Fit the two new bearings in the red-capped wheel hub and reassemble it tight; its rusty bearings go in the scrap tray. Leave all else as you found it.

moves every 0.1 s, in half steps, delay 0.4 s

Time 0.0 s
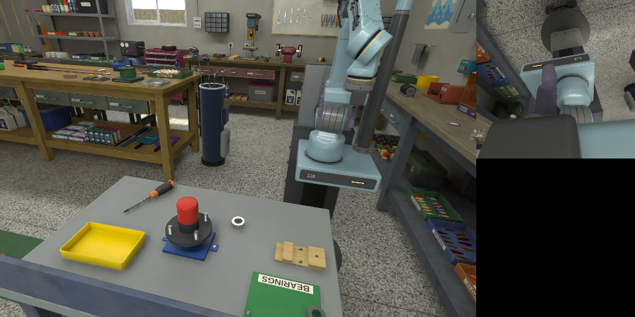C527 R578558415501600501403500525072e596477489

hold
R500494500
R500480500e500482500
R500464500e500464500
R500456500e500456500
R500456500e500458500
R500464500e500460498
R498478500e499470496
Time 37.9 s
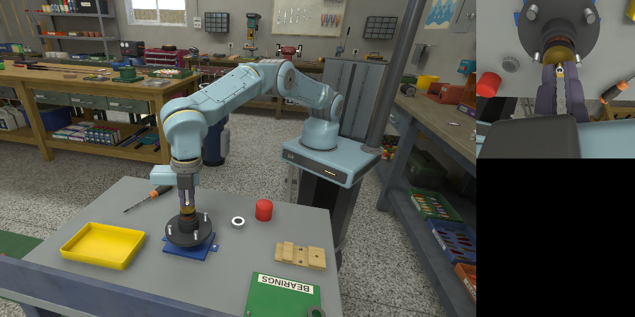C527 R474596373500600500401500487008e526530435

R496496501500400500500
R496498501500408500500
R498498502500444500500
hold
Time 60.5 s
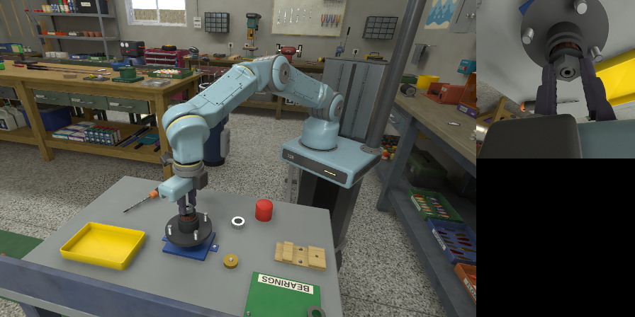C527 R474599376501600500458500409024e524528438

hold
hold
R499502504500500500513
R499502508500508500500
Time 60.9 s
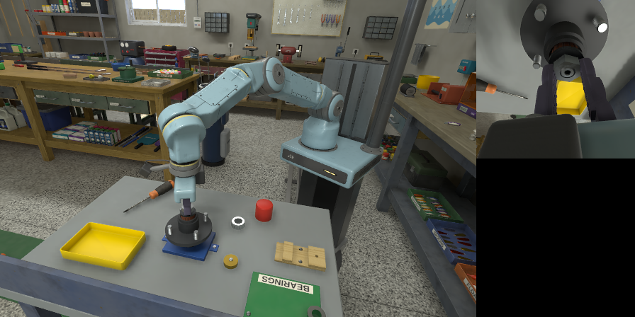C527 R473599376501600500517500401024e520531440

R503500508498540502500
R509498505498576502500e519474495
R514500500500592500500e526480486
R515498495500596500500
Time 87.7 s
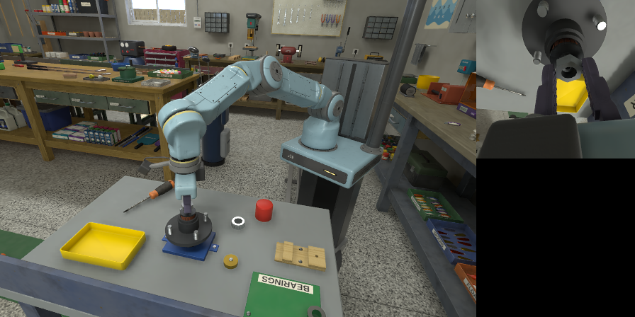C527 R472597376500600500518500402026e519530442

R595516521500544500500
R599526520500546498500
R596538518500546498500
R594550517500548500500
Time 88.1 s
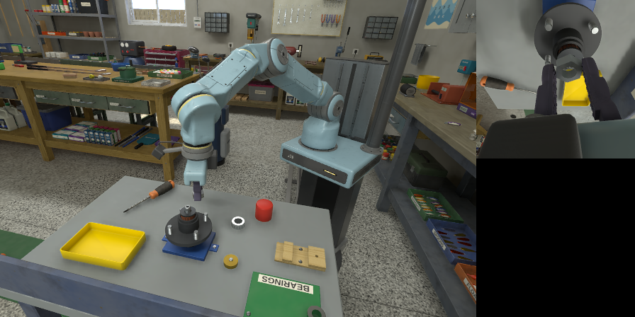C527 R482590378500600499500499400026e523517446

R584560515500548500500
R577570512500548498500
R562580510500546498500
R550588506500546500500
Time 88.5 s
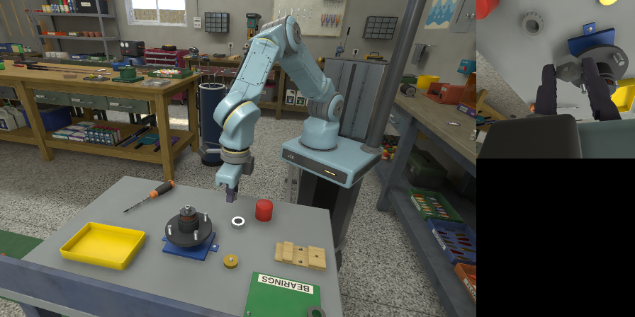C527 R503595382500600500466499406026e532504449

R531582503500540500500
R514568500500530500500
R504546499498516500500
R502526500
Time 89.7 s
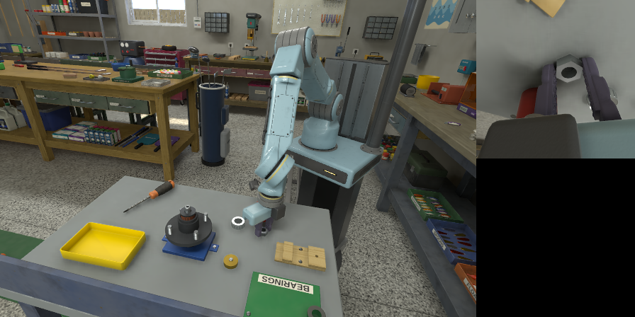C527 R524627386499600499420499441026e539511436

hold
hold
R505484505
R509464507500504500500
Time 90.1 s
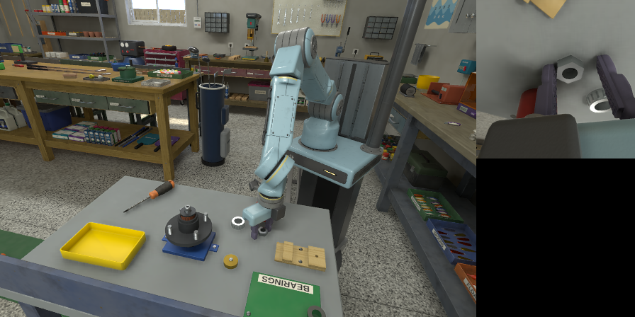C527 R524627386500600499420499440041e539511436

R500436502500516500500
R487414492502530500510
R465408486502538500500
R446412481500542500500
R427424478500542498500
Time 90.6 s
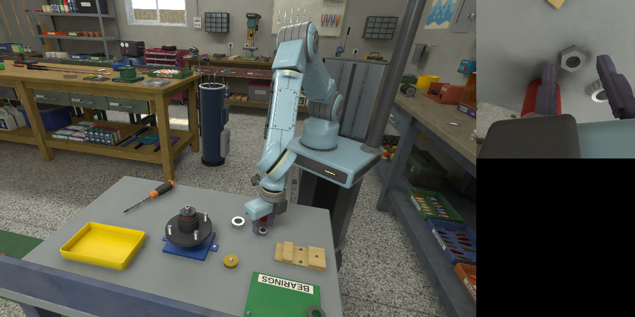C527 R526621387500600499418499443040e540508437

R417434475500540498500
R408450473500540500500
R404460469500540500500
R406478471500538500500
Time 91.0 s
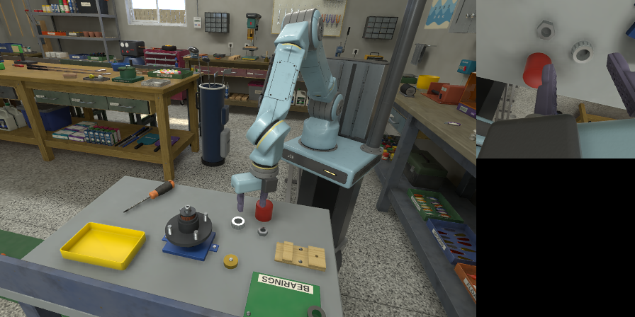C527 R516602383499600500405499469050e544500443

R408490473500536500500
R423506476500532500500
R436526480500528500500
R459542486500520500500
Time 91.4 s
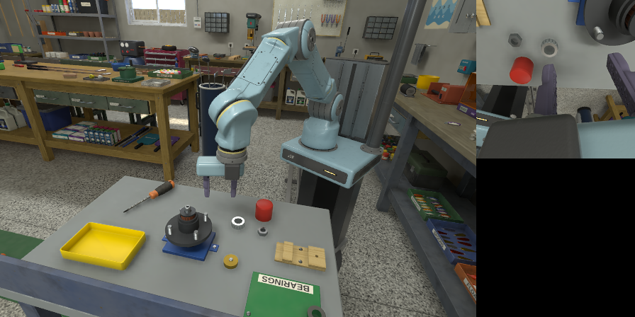C527 R496591377500600500400500500051e539506441

R481550493
R494538499
R490522504500500500460
R488510504500500500460
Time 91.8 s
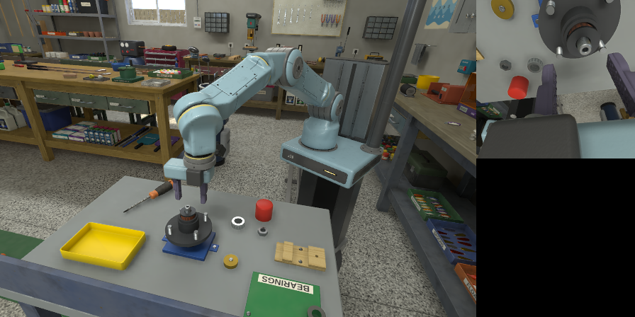C527 R480594372500600501403500523051e531523435

R494504501500500500460
R500500500500500502461
hold
R500500500500500500500
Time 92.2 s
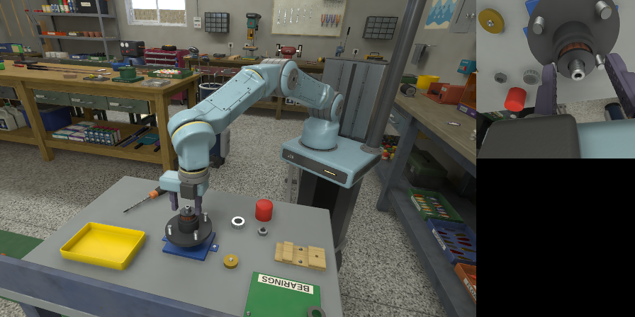C527 R478601372501600501403500525044e528529433

hold
hold
R500492500
R500482500
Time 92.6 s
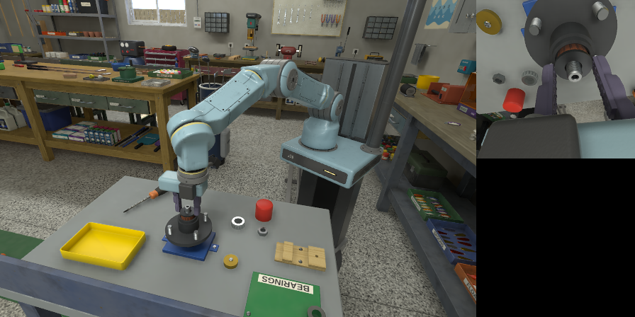C527 R477601372500600501403500525036e528530433

R500466500
R498458502
R490462516
R479476532
R464500553
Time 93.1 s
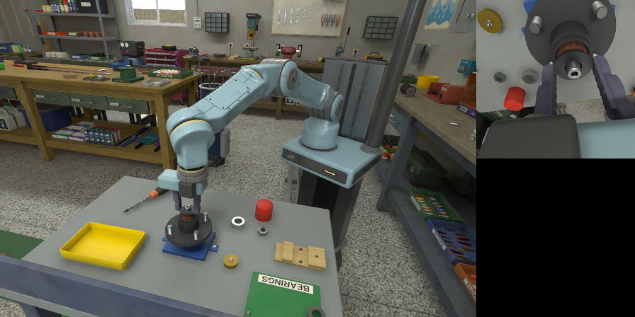C527 R477600372500600501403500525036e528529433

R456522566
R453542571
R453556569
R459566559
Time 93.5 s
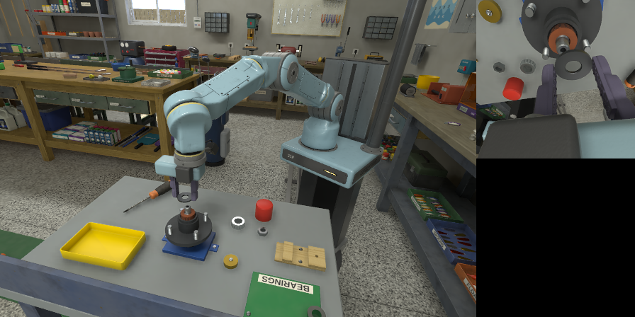C527 R475592375500600501403500525036e528525436

R466576550
R474584539
R480584528
R488572516
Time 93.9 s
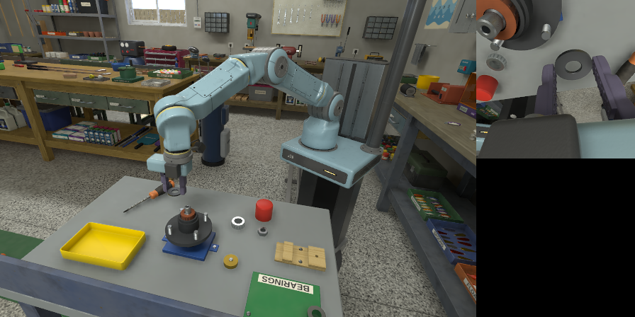C527 R465600390501600501403500525036e521523444

R495556505
R498536500
R500520500
R500508500
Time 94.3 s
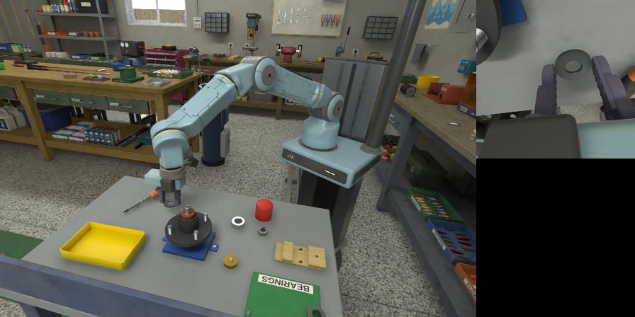C527 R459618399501600501403501525036e515531447

R500504500500500500514
hold
hold
hold
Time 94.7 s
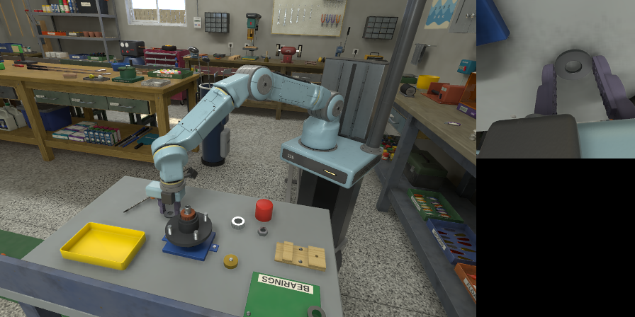C527 R458627400500600501403500525036e513536446

hold
hold
hold
R508490499
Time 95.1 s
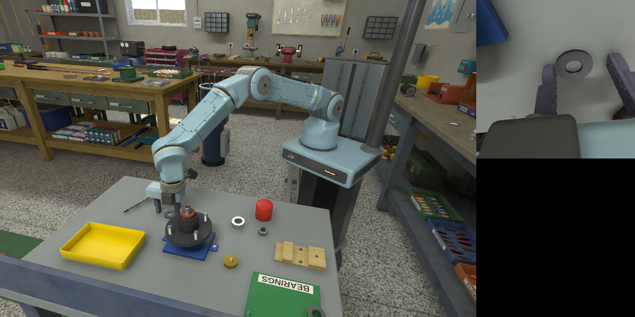C527 R458627400500600501403500525050e513536446

R513478496498506500500
R514466489487532496500
R510456484478560489500
R507450481473576482500
R508446474472580476497
R509444470473580472500
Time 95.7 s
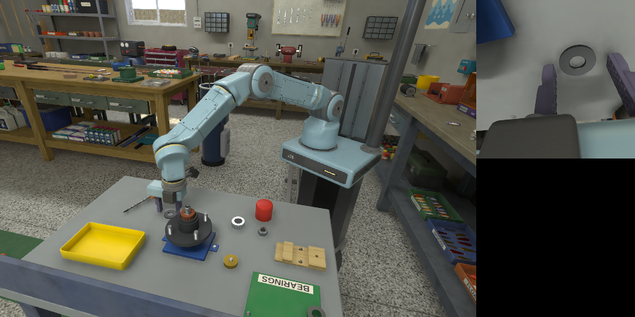C527 R460625400500600500404500527050e514534446

R511446468474578468500
R511448466475576462500
R508448464479576457500
R506452463480572453500
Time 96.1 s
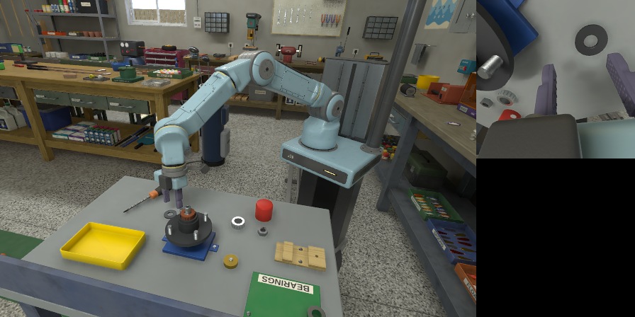C527 R462615395507598479431520570048e514526452

R508456460479570449500
R508462462481566444500
R508464462482562442500
R508472462486560438500
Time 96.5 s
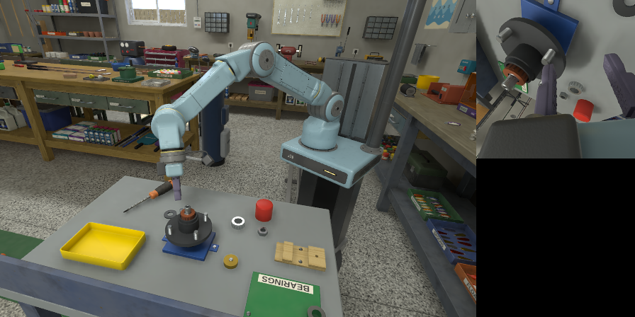C527 R464603388514589456490545589047e515520455

R508478464485556434500
R510490464487550431500
R509502468487544435500
R507510479490532451500
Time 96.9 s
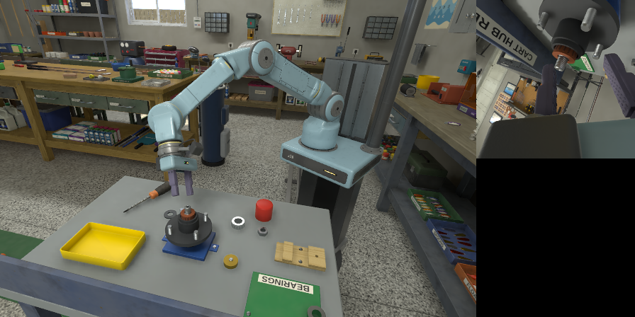C527 R466594379520574436554546570047e514520457

R501514492495518468500
R500510498497508484500
hold
hold
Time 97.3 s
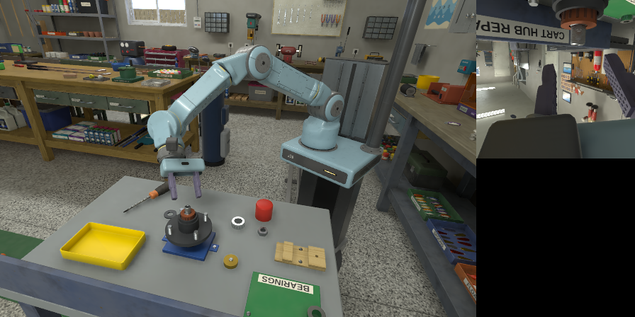C527 R468591371525556421592513538047e512524457

hold
R500514500
R498528500
R498538500
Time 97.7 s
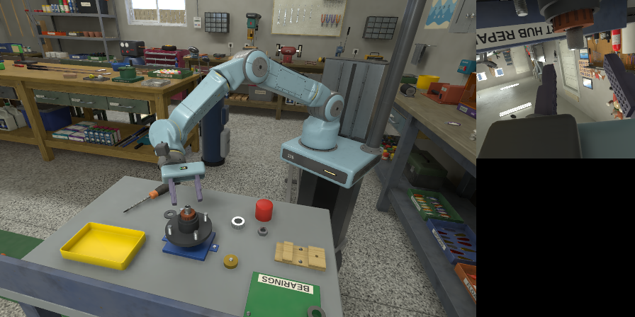C527 R468593370525550417596500529047e511526457

R500536500
R506524501
R511514502
R509504503
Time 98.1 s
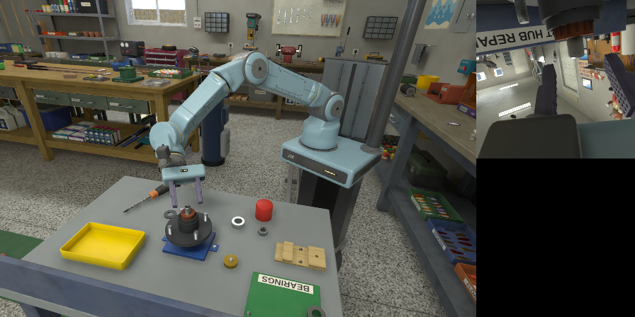C527 R468596370525550417596500529047e510528457

hold
hold
R500500500500500500460
R500500500500500500460
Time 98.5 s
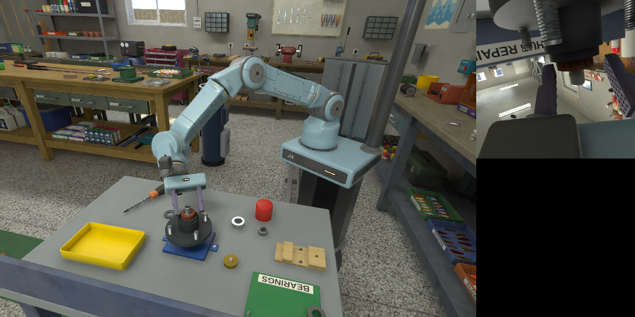C527 R469602370525550417596500529047e509531456

R500500500500500500460
R500500500500500500465
hold
hold
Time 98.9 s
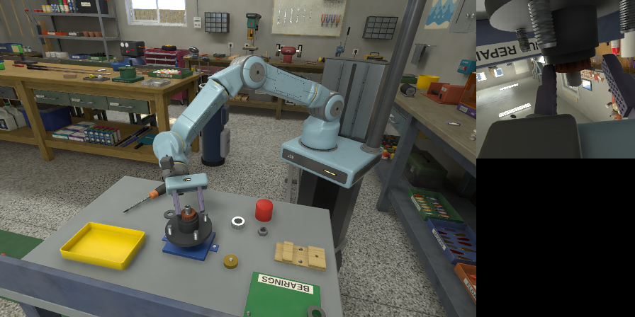C527 R469602370525550417596500529041e509530457

hold
hold
R500486500
R500468500
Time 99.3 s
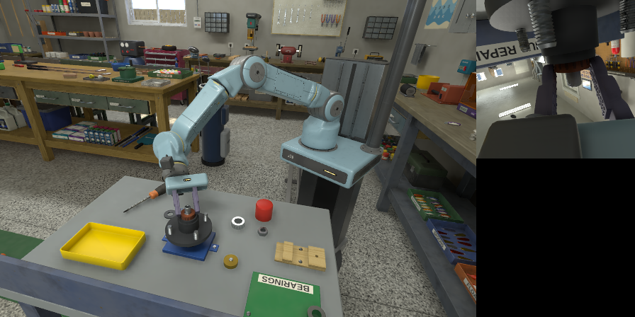C527 R469602370525550417596500529033e509530457

R500444502
R496432503
R475438498502506500500
R451452498506512499500
R424480494512524498500
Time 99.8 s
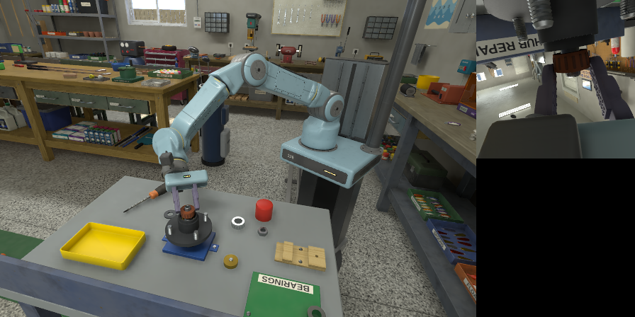C527 R469598370525550417596500529033e510529457

R402498494516538499500
R400512494516548501500
R410520497512554502500
R419526499509556503500
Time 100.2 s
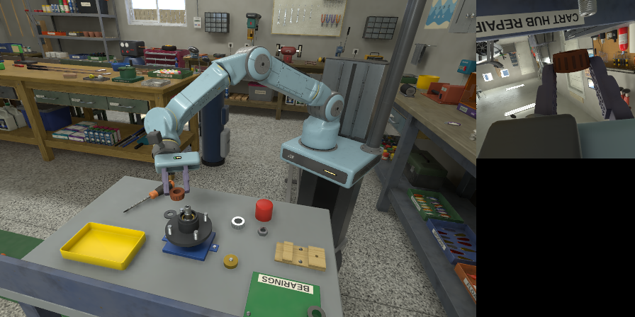C527 R462586370520553418597499523033e512524457

R423530503505556503500
R427536502499556506500
R430544504495556507500
R434558505489554510500
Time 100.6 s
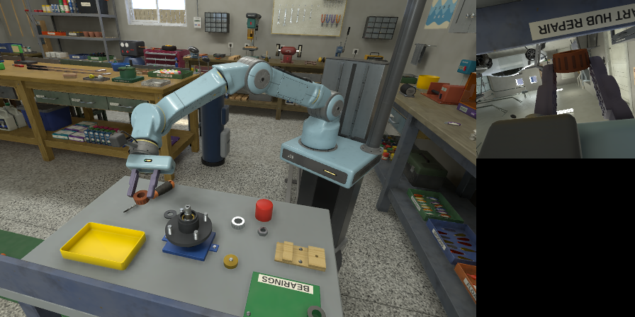C527 R441589369491562422599498487033e512531450

R438570504486550511500
R450582504485542509500
R466582502487530508500
R480564503493516505500
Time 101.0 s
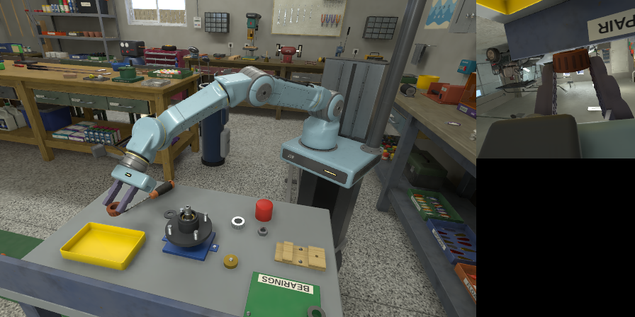C527 R426597369458560432586501448033e513538445

R490542504498506502500
R498522502
hold
hold
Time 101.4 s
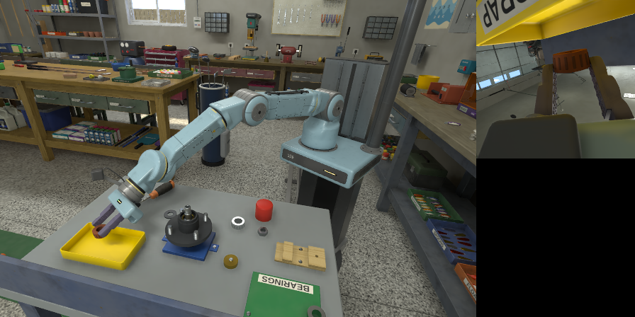C527 R416613369437550441568500427033e510554444

hold
R500512500498500500500
R500520500498502502500e478522528
R498522500498502502500e478528528
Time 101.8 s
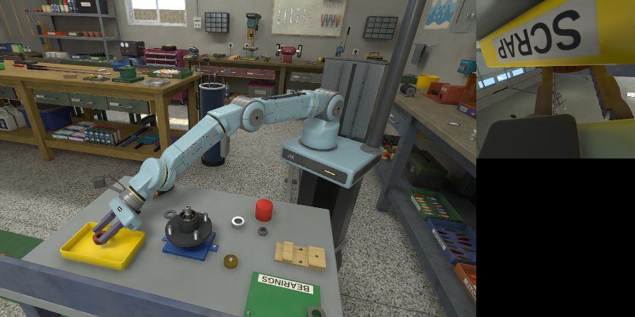C527 R416617370436550442567500426033e509560445

R498514500e486524523
R500512500
R498510500
R500506498
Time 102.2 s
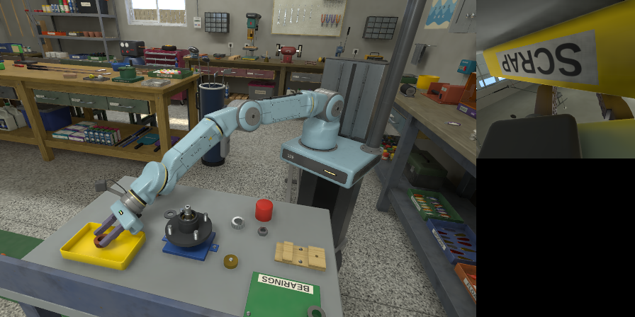C527 R416620370435549442567500425033e507562448

R500504500500500500510
R500502500500500500507
R500500500
hold
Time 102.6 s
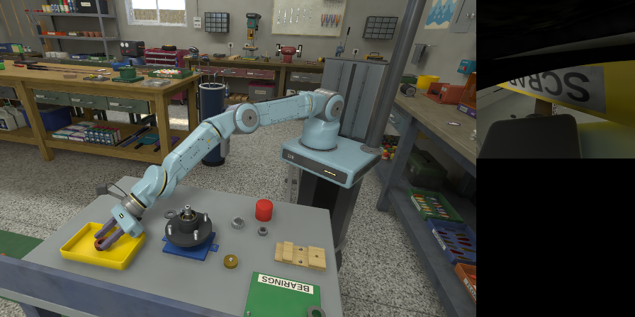C527 R415623370435548442567500426033e505566450

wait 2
R500480502
R498460502500496502500
R505450503508480513500
R512456502518464521500
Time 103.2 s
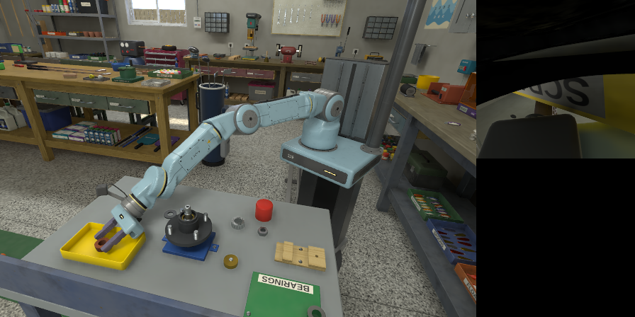C527 R415623370435548442567500426040e506566449

R519454503523458529500
R526458500524458533500
R531458501526458536525
R540450497534454543500
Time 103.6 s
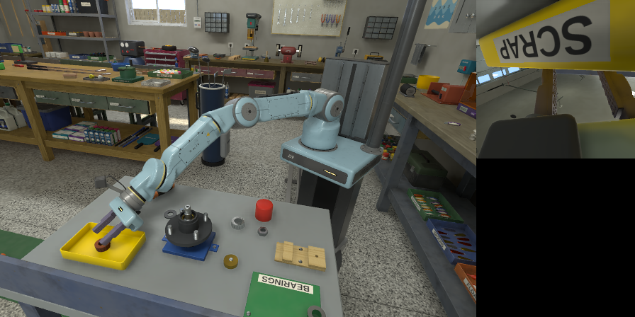C527 R416616370437547439571505430040e504560453

R550448494542450548500
R552452493550448546500
R553456491554450542500
R555458489557450539500
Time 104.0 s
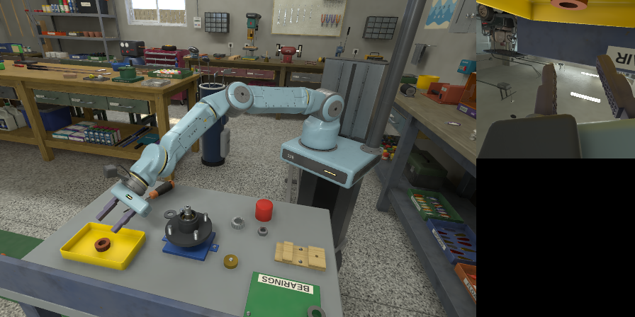C527 R421607371447545429584534459043e500552463

R555464489559450535500
R555468489558448531500
R555472489557446527500
R553478489557444523500
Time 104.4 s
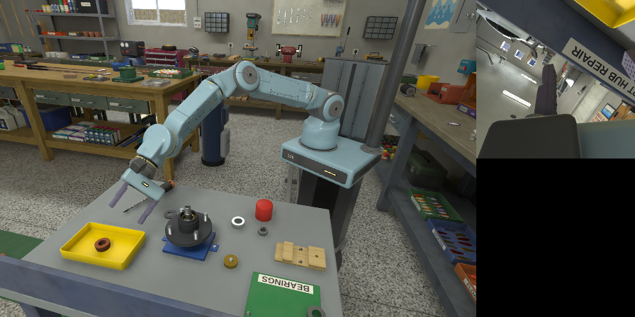C527 R432596369458555427572569510065e506534460

R555482491556442519500
R558486492553438515500
R560488494551434512500
R562494498548432508500
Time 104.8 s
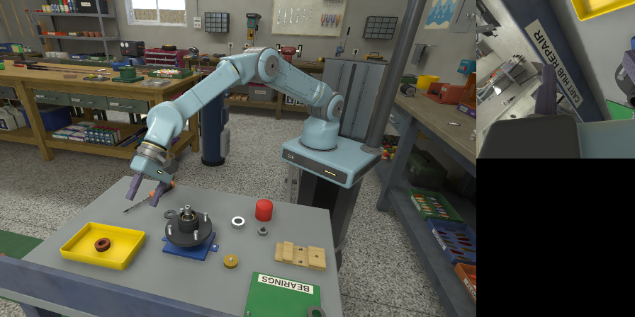C527 R444589367470575441539567564065e519523448

R565498501545430505500
R567502503541426503500
R568508507536422500500
R567518513532418497500
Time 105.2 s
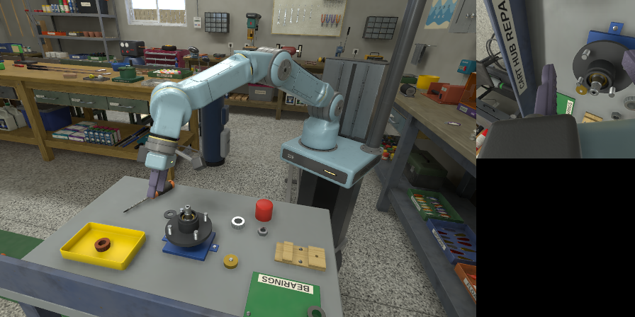C527 R457585366482591463492536593065e525524440

R558532517528414497500
R543548517520410499500
R529560514512422498500
R510566509504460497500
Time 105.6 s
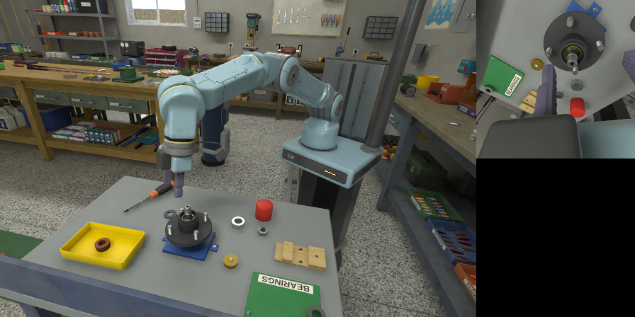C527 R471585367494599486440507580065e529526434

R502568502
R500562500500500500500
R498548500
R492528501
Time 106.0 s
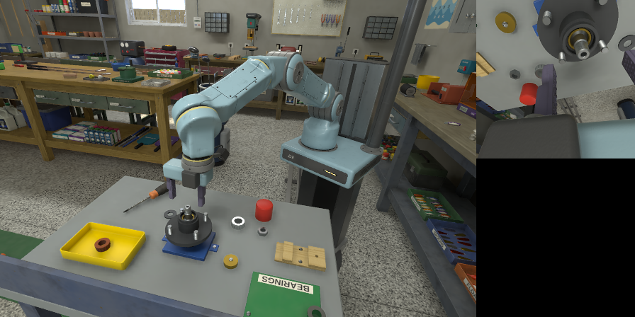C527 R481595371499600500404499529065e531525433

R488514502500500500460
R492504501500500500460
R498500500500500500460
R500500500500500500460
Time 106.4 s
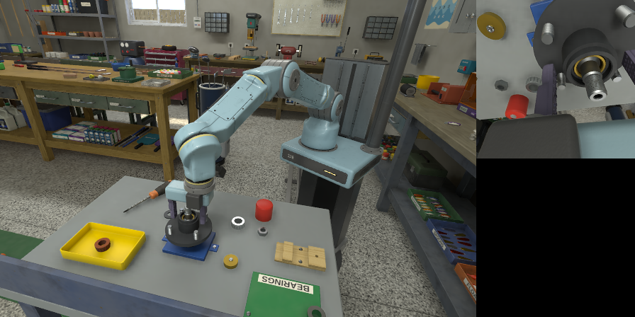C527 R481608371500600500403500525065e529530432

R500500500500500500490
R500500500500500500490
R500500500500500500490
hold
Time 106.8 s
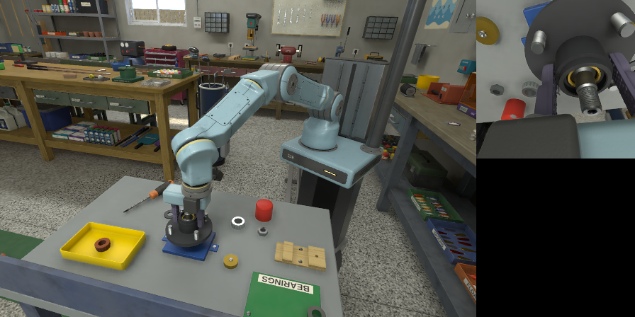C527 R479610371500600500403500524051e528533432

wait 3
R500486500
R500472500
R498448500
R500434502
R500424500
